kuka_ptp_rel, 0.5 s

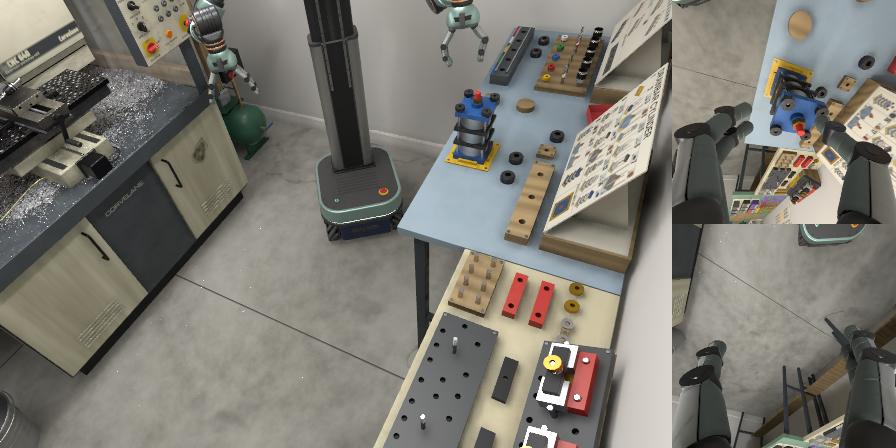R joints 7 41 118 46 -111 -70, 437 -361 1097, 12 2 -99, 0 100 2, 126, tips 0 -75 146, 12 74 147, -12 74 147. L joints 24 24 105 25 -112 -104, 546 353 1130, 26 2 -97, 32 94 11, 69, tips 0 43 146, 12 -43 147, -12 -43 147. Torso joints 892. Base. Camera 1772 -61 1866, -67 -4 -74, 11 98 -15

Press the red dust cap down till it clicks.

R: PTP_REL {A1 0.05, A2 -0.07, A3 -0.04, A4 -0.07, A5 -0.06, A6 -0.05}
L: PTP_REL {A1 -3.14, A2 2.12, A3 5.23, A4 2.46, A5 -0.44, A6 3.00}
L: GRIP(69.8)
